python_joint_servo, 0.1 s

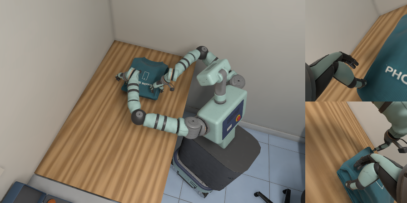R joints 125 29 -77 97 101 -84 81, 502 133 891, -2 -9 -100, 74 66 -8, 45, tips 13 11 104, 18 68 105, 3 68 105. L joints 101 64 -64 82 85 -84 82, 733 248 891, 9 -3 -100, -97 -21 -8, 45, tips 12 -10 105, 18 -68 105, 3 -69 105. Torso joints 89. Base. Camera -41 810 2061, 36 -42 -83, -71 -70 5
right.servo_j([2.176, 0.512, -1.344, 1.693, 1.759, -1.470, 1.422])
right.gripper.move(0.045)
right.move_thumb(0.013, 0.011, 0.104)
right.move_index(0.018, 0.068, 0.105)
right.move_middle(0.003, 0.068, 0.105)
left.servo_j([1.762, 1.119, -1.118, 1.437, 1.488, -1.471, 1.431])
left.gripper.move(0.045)
left.move_thumb(0.012, -0.010, 0.105)
left.move_index(0.018, -0.068, 0.105)
left.move_middle(0.003, -0.069, 0.105)
torso.move(0.089)
base.move(0.000, 0.000, 0.000)

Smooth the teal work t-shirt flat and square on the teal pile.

right.servo_j([2.180, 0.515, -1.340, 1.690, 1.769, -1.474, 1.416])
right.gripper.move(0.046)
right.move_thumb(0.013, 0.010, 0.104)
right.move_index(0.018, 0.069, 0.105)
left.servo_j([1.771, 1.114, -1.116, 1.430, 1.494, -1.480, 1.432])
left.gripper.move(0.046)
left.move_index(0.018, -0.069, 0.105)
